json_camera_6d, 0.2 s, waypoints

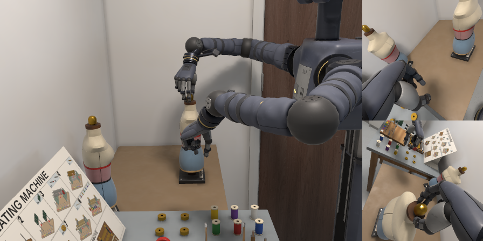R 34 -94 1423, 4 95 30, -38 29 -88, 33, tips 14 23 124, 24 71 126, 6 71 125, -10 40 66, -21 39 59. L 62 99 1107, 19 86 48, 81 14 -57, 10, tips 14 -29 124, 15 -65 126, 6 -44 74, -10 -40 66, -21 -39 60. Base. Camera 680, -3 -96 -29
{"right": {"position": [0.034, -0.094, 1.423], "rotation": [0.924, 0.080, -0.374, -0.380, 0.288, -0.879], "gripper": 0.033, "thumb": [0.014, 0.023, 0.124], "index": [0.024, 0.071, 0.126], "middle": [0.006, 0.071, 0.125], "ring": [-0.010, 0.040, 0.066], "little": [-0.021, 0.039, 0.059]}, "left": {"position": [0.062, 0.099, 1.107], "rotation": [0.560, -0.490, 0.668, 0.807, 0.142, -0.573], "gripper": 0.010, "thumb": [0.014, -0.029, 0.124], "index": [0.015, -0.065, 0.126], "middle": [0.006, -0.044, 0.074], "ring": [-0.010, -0.040, 0.066], "little": [-0.021, -0.039, 0.060]}, "base": [0.000, 0.000, 0.000]}

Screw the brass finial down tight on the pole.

{"right": {"position": [0.034, -0.093, 1.422], "rotation": [0.912, -0.149, 0.381, 0.408, 0.258, -0.876], "gripper": 0.023, "thumb": [0.015, 0.028, 0.124], "index": [0.024, 0.065, 0.126], "middle": [0.006, 0.065, 0.125], "ring": [-0.010, 0.040, 0.066], "little": [-0.021, 0.039, 0.060]}, "left": {"position": [0.062, 0.098, 1.107], "rotation": [0.560, -0.491, 0.667, 0.807, 0.142, -0.573], "gripper": 0.011, "thumb": [0.014, -0.029, 0.124], "index": [0.015, -0.065, 0.126], "middle": [0.006, -0.044, 0.074], "ring": [-0.010, -0.040, 0.066], "little": [-0.022, -0.039, 0.059]}, "base": [0.000, 0.000, 0.000]}
